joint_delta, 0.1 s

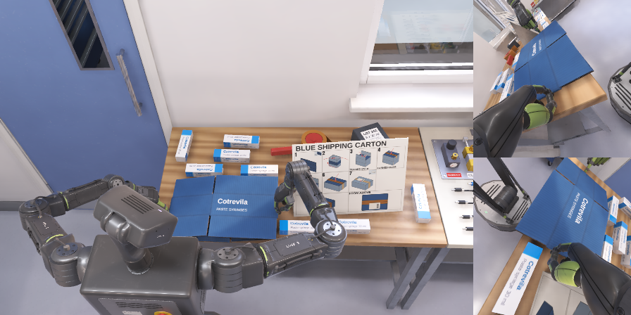R joints 60 64 -70 87 87 -78 -60, 440 -404 894, -8 -44 -89, 15 88 -45, 0, tips 33 78 94, 28 103 124, 6 40 64, -10 38 59, -22 37 54. L joints 65 48 -92 90 104 -42 -53, 456 152 830, 0 -1 -100, -17 98 -1, 0, tips 33 -78 95, 28 -103 123, 5 -40 64, -10 -38 59, -22 -38 55. Torso joints 471. Base. Camera -437 -349 2331, 61 10 -79, 7 -100 -7

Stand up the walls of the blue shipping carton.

R502494503503512501505501t500500500i505532482m500500500r500500500l500500500 L473495514494520521467500t500500500i504468483m500500500r500500500l501500500 B500500500
